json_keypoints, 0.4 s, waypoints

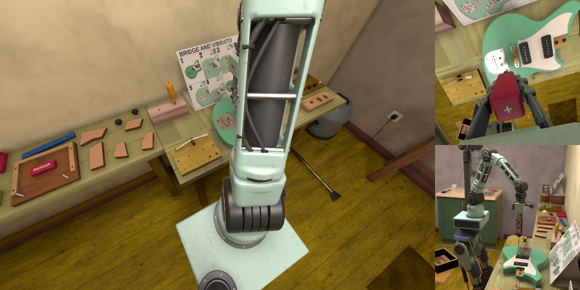R 411 -245 195, 0 -1 -100, -2 -100 1, 41. Base. Camera -18 101 670, 48 -27 -83, -49 -87 0
{"arm": {"points": [411.5, -244.1, 315.2, 412.1, -214.7, 194.9, 410.7, -275.6, 195.5]}, "base": [0.0, 0.0, 0.000]}

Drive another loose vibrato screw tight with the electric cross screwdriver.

{"arm": {"points": [412.4, -242.3, 312.1, 412.9, -217.6, 191.8, 411.7, -269.3, 192.3]}}
